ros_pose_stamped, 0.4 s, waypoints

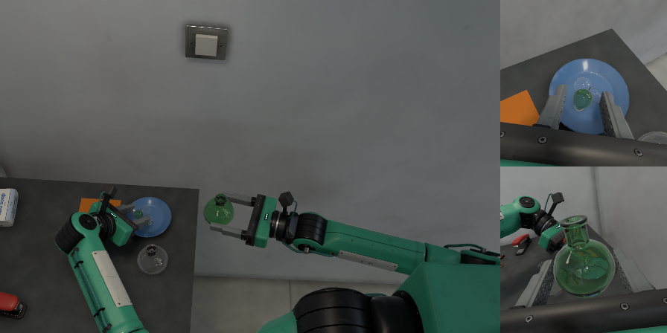R 463 393 149, 24 97 -8, 97 -24 0, 72. L 501 593 44, 61 -48 -64, -62 -78 0, 42. Camera -119 445 1168, 57 -10 -82, 0 -99 12
right_pose: {position: {x: 0.4629, y: 0.3935, z: 0.1495}, orientation: {x: -0.579, y: -0.452, z: -0.535, w: 0.418}}
right_gripper: {position: 0.0721}
left_pose: {position: {x: 0.5012, y: 0.5929, z: 0.0440}, orientation: {x: 0.854, y: -0.297, z: 0.403, w: 0.139}}
left_gripper: {position: 0.0420}

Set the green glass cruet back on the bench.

right_pose: {position: {x: 0.4628, y: 0.3935, z: 0.1498}, orientation: {x: -0.580, y: -0.451, z: -0.535, w: 0.417}}
right_gripper: {position: 0.0622}
left_pose: {position: {x: 0.4933, y: 0.5965, z: 0.0705}, orientation: {x: 0.856, y: -0.295, z: 0.404, w: 0.134}}
left_gripper: {position: 0.0550}
